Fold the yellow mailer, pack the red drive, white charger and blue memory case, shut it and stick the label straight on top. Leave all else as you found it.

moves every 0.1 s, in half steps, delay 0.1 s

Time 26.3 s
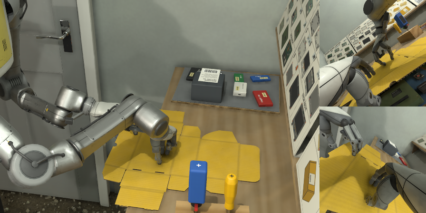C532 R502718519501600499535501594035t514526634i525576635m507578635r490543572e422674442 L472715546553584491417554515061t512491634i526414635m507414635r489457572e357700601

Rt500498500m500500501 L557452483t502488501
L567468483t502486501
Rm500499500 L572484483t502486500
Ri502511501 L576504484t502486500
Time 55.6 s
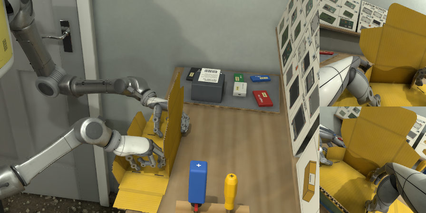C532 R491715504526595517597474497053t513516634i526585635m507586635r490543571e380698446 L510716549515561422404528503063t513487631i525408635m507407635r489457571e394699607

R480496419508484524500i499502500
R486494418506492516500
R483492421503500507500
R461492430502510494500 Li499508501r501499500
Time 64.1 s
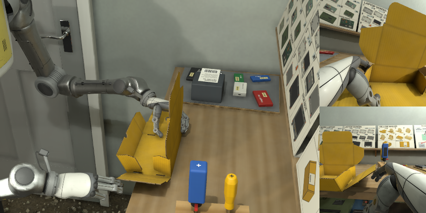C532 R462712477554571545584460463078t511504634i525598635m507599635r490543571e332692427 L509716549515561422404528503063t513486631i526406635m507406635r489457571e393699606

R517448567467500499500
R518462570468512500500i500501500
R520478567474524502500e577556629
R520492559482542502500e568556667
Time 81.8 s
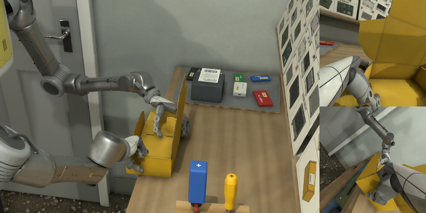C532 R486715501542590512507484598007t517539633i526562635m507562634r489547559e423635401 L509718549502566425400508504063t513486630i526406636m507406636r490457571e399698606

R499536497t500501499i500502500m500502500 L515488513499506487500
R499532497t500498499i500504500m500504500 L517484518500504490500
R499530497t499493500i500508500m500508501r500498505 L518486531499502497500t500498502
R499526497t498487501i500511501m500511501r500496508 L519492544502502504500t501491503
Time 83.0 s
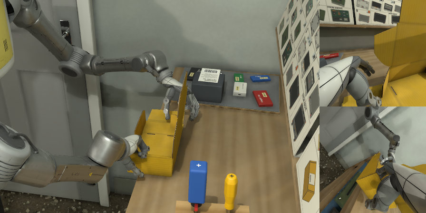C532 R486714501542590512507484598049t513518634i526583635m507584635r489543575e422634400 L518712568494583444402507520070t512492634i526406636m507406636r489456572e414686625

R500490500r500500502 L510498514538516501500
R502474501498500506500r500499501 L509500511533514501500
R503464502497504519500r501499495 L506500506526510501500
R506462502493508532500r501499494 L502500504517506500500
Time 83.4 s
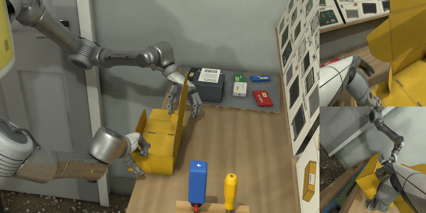C532 R486711501541591511508485599049t513518634i526583635m507584635r489544579e424629400 L520712572489594468405500531069t512492634i526406636m507406636r489456572e423679628

R509462501491510538500r500499493 L500502500509504501500
R509462501490510539500r500500496
R509464504492512540500
R515466513493514536500
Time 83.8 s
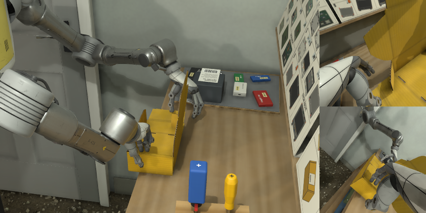C532 R487703501519598504517493598049t513518634i526583635m507584635r489543572e437605408 L521711574488596476406497534069t512492634i526406636m507406636r489456572e426677629

R525476538493520524500
R531494562495522514500
R531524565496520507500
R527552552498514503500
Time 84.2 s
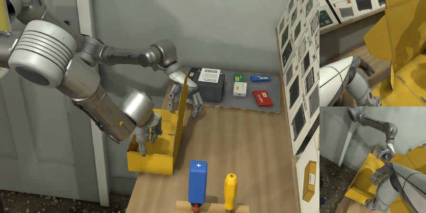C532 R491698508500600499530501595049t513518634i526583635m507584635r489544572e446591425 L521711573488596476406497534069t512492634i526406636m507406636r489456572e426677628

R519578532
R511604512
R505506496500500500500t501509501i500504500m500504500 L505504496500500500500
R509506497504500501500t502513501
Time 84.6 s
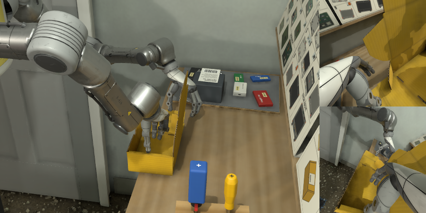C532 R495701516497600493538508592062t511505633i526583635m507584635r489544572e452591439 L519710574489596476406498534069t512492634i526406636m507406636r489456572e426677628

R508506498508500498500t502515501m500503500
hold
Rt500500499
Rt499497500
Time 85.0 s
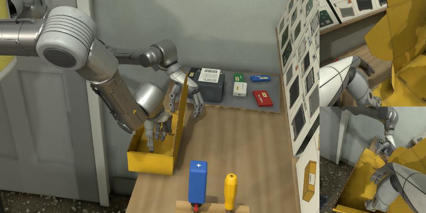C532 R497703516496600493538508592053t513518634i526587635m507587635r489544572e452591439 L522711573488596476406497534069t512492634i526406636m507406636r489456572e426677629

R493500500t499496500
hold
hold
hold
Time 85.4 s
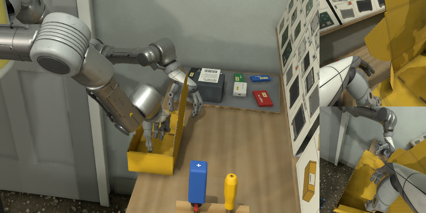C532 R496702516497600495537506593056t513515634i526587635m507587635r489544572e451592436 L521710574489596476406497534069t512492634i526406636m507406636r489456572e426677629

hold
hold
hold
hold
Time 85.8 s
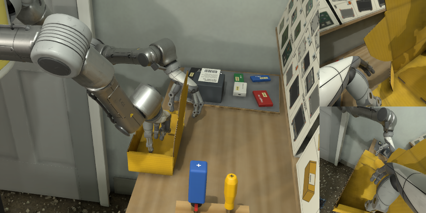C532 R496702516497600495537505593056t513515634i526587635m507587635r489544572e451592436 L521710573489596476406497534069t512492634i526406636m507406636r489456572e426677629

hold
hold
hold
hold
hold
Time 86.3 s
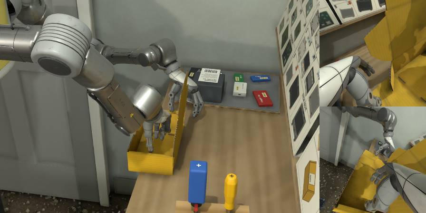C532 R496702516497600495537505593056t513515634i526587635m507587635r489544572e451593436 L521710573489596476406497534069t512492634i526406636m507406636r489456572e426677629

hold
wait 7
R497516501503498499500t500502500i500498500m500498500 L490500508500496500500
R497532505507496497500t500504500 L483498515500494500500
R497552508508494496500t501514498i499493500m500494499r500500498 L485500512
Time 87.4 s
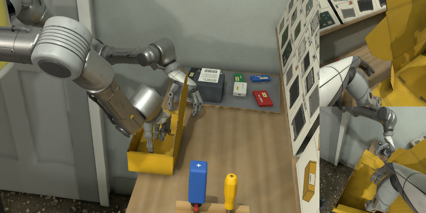C532 R496704516498600496537504593055t513516634i526586635m507587635r489544572e451594436 L520710575489596475405498532069t512492634i526406636m507406636r489456572e425677629

R499564509509492494500t500502500i500498500m500498500r500499500
R498562506t500508499i499495500m500495500r500500499
R499550502t499494501i500501500m500501501r500500501
R497536501t499496500i500501500m500501500
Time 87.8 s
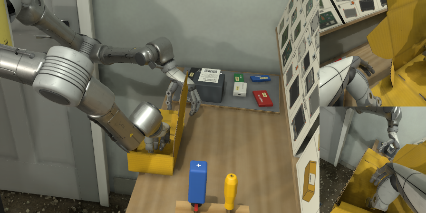C532 R497715518500600501533499594042t514523634i525581635m507582635r489543571e450608434 L519710576489596475405498531069t512492634i526406636m507406636r489456572e423678631

R497528501
R496520499 L497502498
R496522495
R496522495t500499500i500501500
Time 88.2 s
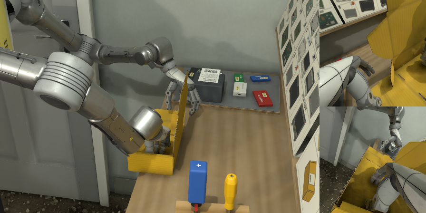C532 R497718519501600500533499594048t513518634i525583635m507583635r489544571e451612435 L519710576490596475405498531069t512492634i526406636m507406636r489456572e423678631

hold
Rt500499501
Ri500502501
Rm500501501
hold
Rt500499501 L501502496
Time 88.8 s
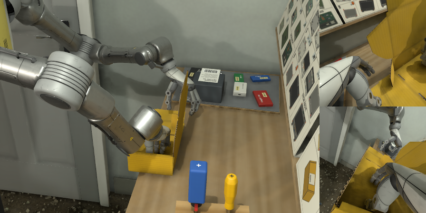C532 R497718519501600500533500594048t513518634i525582635m507583635r489544571e451612435 L519710576490596475405498531069t512492634i526406636m507406636r489456572e423678631

Ri501503500
hold
Rt500498500i501503500 L499504497
R496524495503500499500
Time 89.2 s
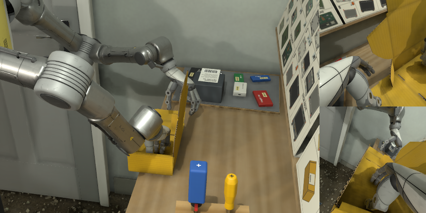C532 R497718519501600500533500594049t513518634i526584635m507584635r489544571e451612435 L519710576490596475405498531069t512492634i526406636m507406636r489456572e424678631

Ri500502500
Rm500501500
hold
Rm500501500
Ri500502501
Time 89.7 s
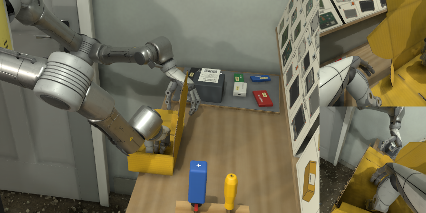C532 R497718519501600500533500595049t513518634i526584635m507583635r489544571e451612435 L518710576490596475405498531069t512492634i526406636m507406636r489456572e423678631

hold
hold
Rt500499501
hold
hold
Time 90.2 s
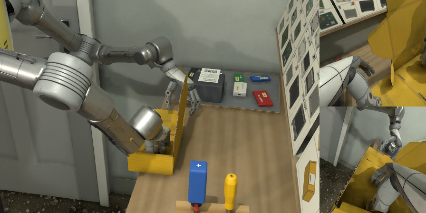C532 R497718519501600501533499595050t513518634i526583636m507584635r489544571e451613435 L518710576490596475405498531069t512492634i526406636m507406636r489456572e423678631

Ri500503500
hold
hold
hold
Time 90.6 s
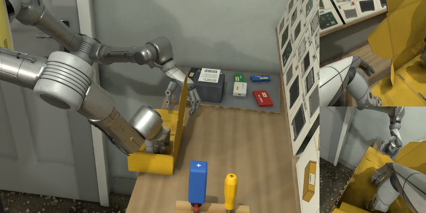C532 R497718519501600500533500595049t513518634i526584635m507584635r489544571e451612435 L518710576490596475405498531069t512492634i526406636m507406636r489456572e423678631

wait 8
Ri499503500
hold
hold
hold
Rt500498500
hold
Ri501501500
Ri501501501m500500501
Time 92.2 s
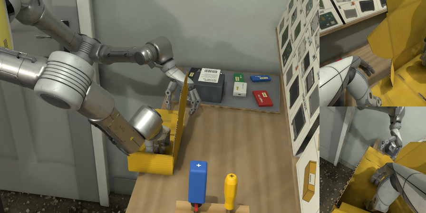C532 R497718519501600500532500595050t513518634i525584635m507584635r489544571e451612435 L518710576490596475405498531069t512492634i526406636m507406636r489456572e423678631

hold
hold
Rt500499501
hold
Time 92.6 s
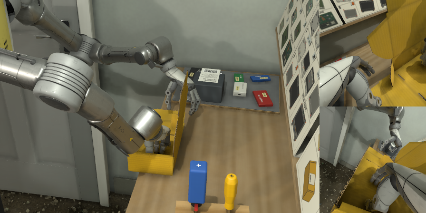C532 R497718519501600501533499594050t513517634i525584636m507583636r489544571e450613435 L518710576490596475405498531069t512492634i526406636m507406636r489456572e423678631

Le488496514
Le483512493
Le480526472
Rm500501500 Le481534460
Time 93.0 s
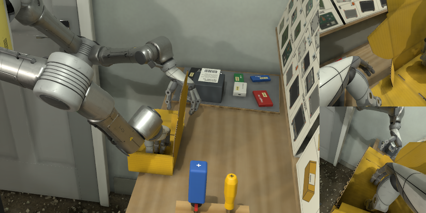C532 R497718519501600500533499594050t513518634i525584636m507583636r489544571e450613435 L518709576490596475405498531069t512492634i526406636m507406636r489456572e423679628

Le484528463
Ri501501500 L501506496
hold
Rm500500499
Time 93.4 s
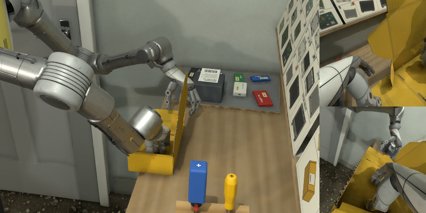C532 R497718519501600500533499594050t513518634i525584636m507584636r489544571e451613435 L518710576489596475405498531069t512492634i526406636m507406636r489456572e421686618

hold
Ri501501500
Lt500499500
Rm500500501 L503508492t501496500i500503500m500504500
R496526492 L506514485501500503500t501495500i500504500m500505500
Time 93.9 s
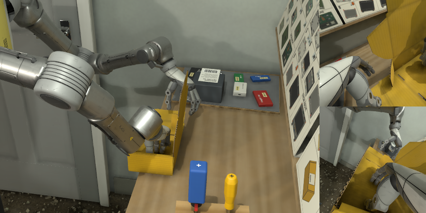C532 R497718519501600500533500594050t513518634i526584635m507584635r489544571e451612435 L518710576490596475405498531069t512492634i526406636m507406636r489456572e421686618

R496528492t500499500 L502516472498500503500i500504500m500505500
R496530492 L493516464i500501500m500501499
L475514469497502498500t500490500i500504500m500505499r500500498
Rt500500501 L456512482494504494500t500499500i500502500m500501500r500501500
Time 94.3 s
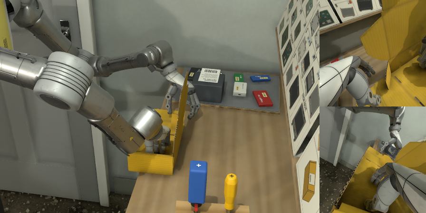C532 R497718519501600500533499594050t513517634i526584635m507584635r489544571e451613435 L518712571489596474405497531060t512487634i526410636m507411635r489456571e421686615

L446510490494506491500t500495500i500503500m500503500r500501500
L447510486497506491500t499504500i500499500m500499500
Ri500500499 L453510473500506490500e442516518
L460510463501508491500i500499500e451514512
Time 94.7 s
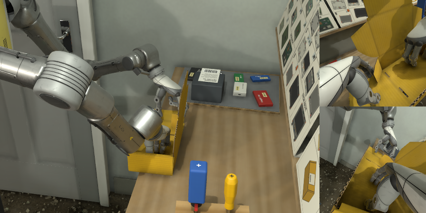C532 R497718519501600500533500594050t513518634i526584635m507584635r489544571e451612435 L507712569495596471406505535055t513484634i526412636m507413635r489457571e410691616

L468512452504506491500
Ri500500501 L475514447506504487500
L486514442504500483500i500501500
L497514440502494479500
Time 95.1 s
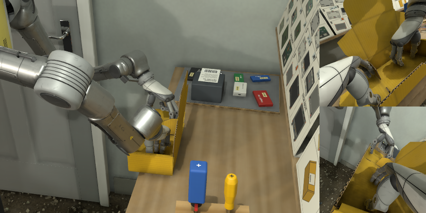C532 R497718519501600499533500594050t513518634i526584635m507584635r489544571e451612436 L501713560503596474408513538058t513486634i525412636m507412635r489457571e402696611

L507516440498490477500
Rt500501500i499500500 L516516441498488477500
L510512475500494490500
Ri499499500 L497504522502506511500
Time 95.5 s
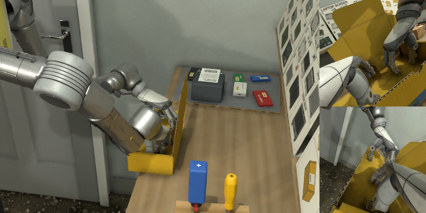C532 R497718519501600500533500595050t513518634i526584635m507584635r489544571e451612436 L502715549519594473409527531057t513486634i525413636m507413635r489457571e395700599

L496498560503514524500m500498501
L506494574504516527500
R497530493 L514492575501512520500
L516488573500504510500
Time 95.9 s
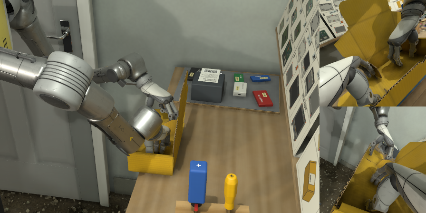C532 R497718519501600500533499595050t513517634i525584635m507583635r489544571e451613435 L501714561504597475409514539058t513486634i525412636m507411636r489457571e400697610

L498490574497494498500
L470490576493486488500
L441496566493484478500e373506545
L421506545497484472500
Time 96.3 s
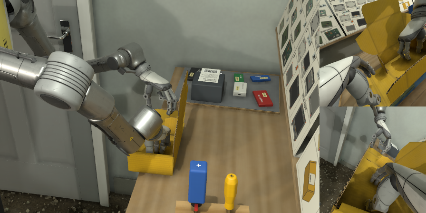C532 R497718519501600500533499595050t513517634i525584635m507583635r489544571e451612435 L498710577509595471408519533058t513486634i525412636m507411636r489457571e396694621

L409516523500484468500
L404520510499484466500
Rt500502501 L412524494500486468500
Rm501500500 L430530472501490474500
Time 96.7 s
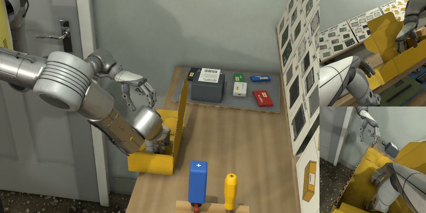C532 R497718519501600500533499595050t513517634i525584635m507584635r489544571e451613435 L481711583535590472412541522058t513486634i525412636m507411636r489457571e363698615

Rt500502501m501500500 L456530458500494483500
Ri500499500 L479528457e462484510
L495520468499500497500e489486541
Ri500498500 L501512484e500488553
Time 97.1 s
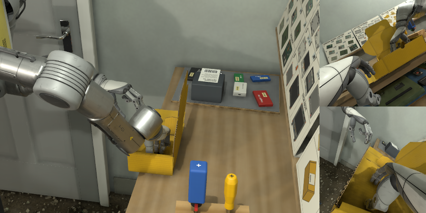C532 R497718519501600500532500595049t513518634i526584635m507584635r489544571e451612436 L473715577545585474416550519058t513486634i525412636m507411636r489457571e344697601

Le503490553
hold
Rt500502500m499501500 Lm500501500
L507508493t500498500i500501500m500502499
L517512490t500492500i500504500m500504499r500499499
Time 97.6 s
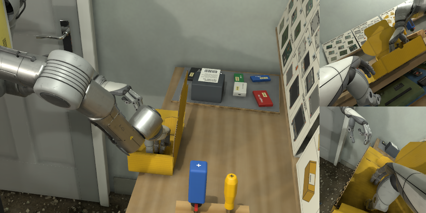C532 R497718519501600500533500595050t513518634i526584635m507584635r489544571e451612436 L472715576545585474416551519058t513486634i525412636m507412636r489457571e344696601

L531512487500502500500t500497500i500501500m500502500r501500500
L546510485502504504500t500501500
Rt500502500 L555508479503506509500i500499500m500499500r500500501
L558506472505506513500t500502500m500499500
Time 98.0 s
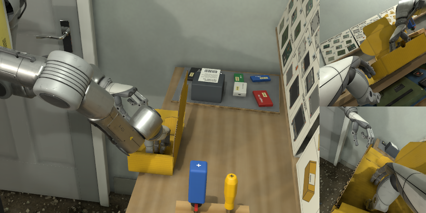C532 R497718519501600500533500595050t513518634i526584635m507584635r489544571e451612436 L479716575544586473416549521053t513483634i526414636m507415635r490457571e350698602

L550506462506504516500
Ri500498501 L541504453506504516500
Rm500499500 L531504444504506515500e562500530
L518504437505506513500e552498540
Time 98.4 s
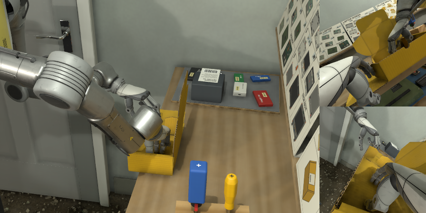C532 R497718519501600500533499595050t513517634i526584636m507584635r489544571e451612436 L488716567534591475412540525054t513484634i525415636m507414635r489457572e365701601

L503506439505502511500i501498500e534496535
L489508442505502511500e516496530
Ri500499500 L477510445503502509500i501498500e504492537
Rt501503500 L466512450503502507500e490494537
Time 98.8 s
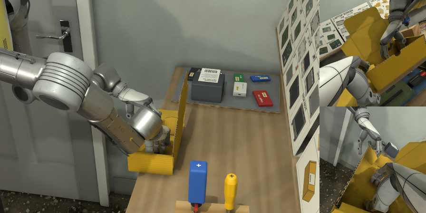C532 R497718519501600501533499594050t513517634i526583636m507583635r489544571e451613435 L487716556526594477410532528054t513484634i526414636m507414635r489456572e373702599

L481510478
Ri500499499 L515506513500500500500
L537502542498500496500
L536502558497500493500
